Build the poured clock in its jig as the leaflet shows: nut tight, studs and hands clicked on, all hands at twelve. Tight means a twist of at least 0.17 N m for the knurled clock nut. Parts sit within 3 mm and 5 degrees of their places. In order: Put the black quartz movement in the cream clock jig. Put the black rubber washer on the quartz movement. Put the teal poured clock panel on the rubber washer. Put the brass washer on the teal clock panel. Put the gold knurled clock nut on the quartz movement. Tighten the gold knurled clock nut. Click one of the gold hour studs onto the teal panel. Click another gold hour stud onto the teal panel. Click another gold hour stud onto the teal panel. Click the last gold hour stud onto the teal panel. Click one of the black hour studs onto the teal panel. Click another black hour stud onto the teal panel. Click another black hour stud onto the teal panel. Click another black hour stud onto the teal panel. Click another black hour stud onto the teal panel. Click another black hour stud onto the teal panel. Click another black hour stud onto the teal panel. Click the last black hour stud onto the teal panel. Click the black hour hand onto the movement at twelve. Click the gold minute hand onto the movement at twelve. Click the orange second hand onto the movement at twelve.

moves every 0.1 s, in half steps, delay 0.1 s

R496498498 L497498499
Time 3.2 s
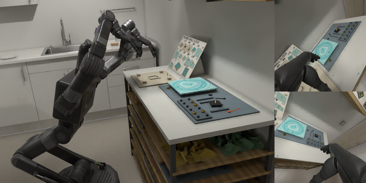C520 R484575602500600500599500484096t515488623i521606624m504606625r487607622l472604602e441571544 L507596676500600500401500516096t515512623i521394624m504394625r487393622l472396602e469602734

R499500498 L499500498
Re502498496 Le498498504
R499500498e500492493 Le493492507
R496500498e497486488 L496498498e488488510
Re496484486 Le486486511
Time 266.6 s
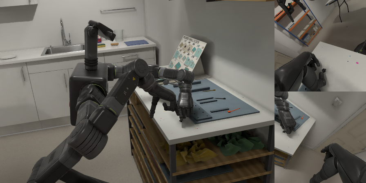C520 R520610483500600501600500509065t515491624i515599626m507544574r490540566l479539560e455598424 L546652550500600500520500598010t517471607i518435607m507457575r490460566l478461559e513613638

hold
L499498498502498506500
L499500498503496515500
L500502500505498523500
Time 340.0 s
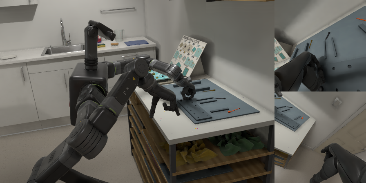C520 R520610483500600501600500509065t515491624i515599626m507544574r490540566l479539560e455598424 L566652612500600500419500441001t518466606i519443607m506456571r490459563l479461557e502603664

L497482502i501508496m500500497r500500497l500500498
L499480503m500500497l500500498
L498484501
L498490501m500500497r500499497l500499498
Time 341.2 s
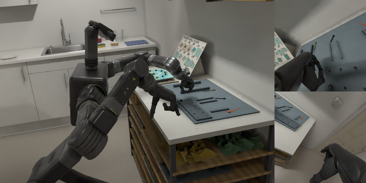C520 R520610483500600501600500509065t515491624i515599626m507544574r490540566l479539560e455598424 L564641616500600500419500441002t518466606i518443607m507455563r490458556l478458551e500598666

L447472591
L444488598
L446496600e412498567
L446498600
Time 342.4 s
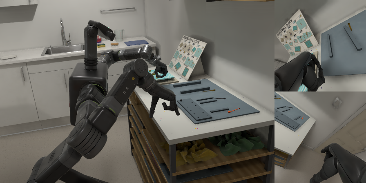C520 R520610483500600501600500509065t515491624i515599626m507544574r490540566l479539560e455598424 L530636678500600500419500441002t518466606i518443607m507455563r490457556l478458551e442599698

L444500598
L446498600
L446498600e430506491
L447498599e437510488
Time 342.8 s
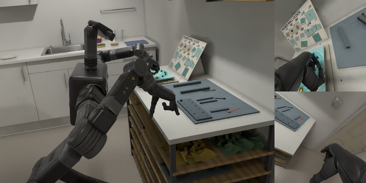C520 R520610483500600501600500509065t515491624i515599626m507544574r490540566l479539560e455598424 L518636699500600500419500441002t518466606i518443607m507455563r490457556l478458551e423600698

L447498599e446508487
L447500599e454504487
L446500597e462506489
L448506596
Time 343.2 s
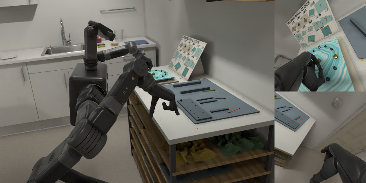C520 R520610483500600501600500509065t515491624i515599626m507544574r490540566l479539560e455598424 L507636721500600500419500441002t518466606i518443607m507455563r490457556l478458551e411601695

L451516589
L460528571
L478532543
L491526520
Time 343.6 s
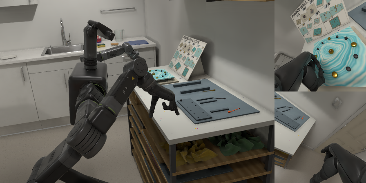C520 R520610484500600501600500509065t515491624i515599626m507544574r490540566l479539560e454598424 L497640738500600499419500441002t518466606i518443607m507455563r490457556l478458551e406602694

hold
hold
hold
hold
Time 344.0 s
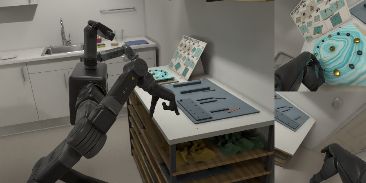C520 R520610483500600501600500509065t515491624i515599626m507544574r490540566l479539560e454598424 L496643739500600500419500441002t518466606i518443607m507455563r490457556l478458551e405602693

hold
L505500497
L507498496
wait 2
L501500497
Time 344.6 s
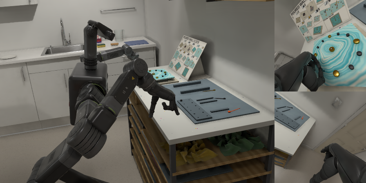C520 R520610483500600501600500509065t515491624i515599626m507544574r490540566l479539560e454598424 L497643739500600500419500441002t518466606i518443607m507455563r490457556l478458551e406602693

L502506499
L502512499
L502512499
L502510499
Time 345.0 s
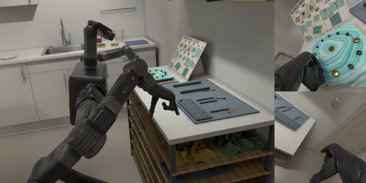C520 R520610483500600501600500509065t515491624i515599626m507544574r490540566l479539560e454598424 L497645739500600500419500441002t518466606i518443607m507455563r490457556l478458551e406602693

L502508499
L502506499
L502504499
L502504499
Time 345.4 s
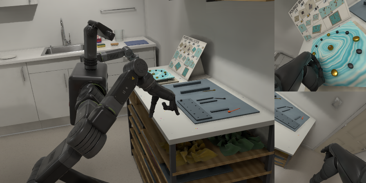C520 R520610483500600501600500509065t515491624i515599626m507544574r490540566l479539560e454598424 L497647739500600500419500441002t518466606i518443607m507455563r490457556l478458551e406601693

hold
L502500499
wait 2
L502502499
L502504499
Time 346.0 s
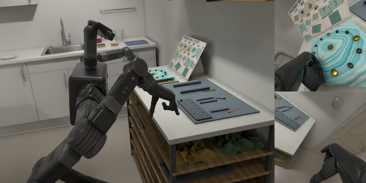C520 R520610483500600501600500509065t515491624i515599626m507544574r490540566l479539560e454598424 L497647739500600500419500441002t518466606i518443607m507455563r490457556l478458551e406601693

L502504499
L502506499t500494498i502508495
hold
hold
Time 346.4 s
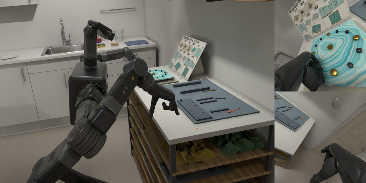C520 R520610483500600501600500509065t515491624i515599626m507544574r490540566l479539560e454598424 L497648739501600500419501441002t518466606i519443607m507455563r490457556l478458551e405601693

L502502499
L502500499
L502496499
L501494497
hold
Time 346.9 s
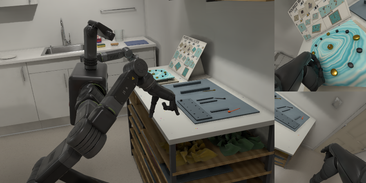C520 R520610484500600501600500509065t515491624i515599626m507544574r490540566l479539560e454598424 L497648739500600500419500441002t517466606i519443607m507455563r490457556l478458551e405601693

Lt501495498
Li501507496
Lt500496499i500506497
Lt500495498i500507496
hold
L502496499t501493496i502508495
Lt501495498i501505497
L502498499t500499500i500501500
L502500499t500501500i500499500
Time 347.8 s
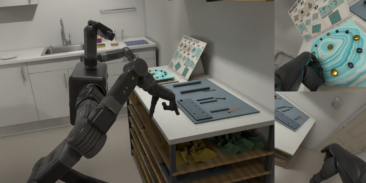C520 R520610484500600501600500509065t515491624i515599626m507544574r490540566l479539560e454598424 L497648739500600500419500441002t518467607i519443607m507455563r490457556l478458551e405601693

Lt500502500i500498500
L502494496t500503500i500498499
L504478495t500503501i500497500e503508501
L507458486500502500500t500503500i499496500
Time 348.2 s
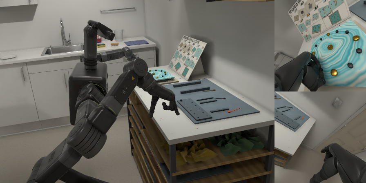C520 R520610483500600501600500509065t515491624i515599626m507544574r490540566l479539560e454598424 L497647739500600500419500441006t517469607i519441607m507455563r490457556l478458551e405601693

L518446462500506500500t500501499i499496500m500501504r500501504l501502502
L528448437500508500500t500500499i499497500m500502507l500501502
L538466416501510502500m500502508r500502507l500501504
L545482404501510502500m500500506l500501503
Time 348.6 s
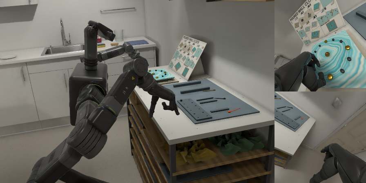C520 R520610483500600501600500509065t515491624i515599626m507544574r490540566l479539560e455598424 L501637729501600500417501445009t517471607i518437607m507457568r490458559l478459553e406602694

L547494400498512501500m500499505r500500504l501502505
L546498401498512501500r500500502
L546500401500512500500r500500502l501501503
L546500401500512500500
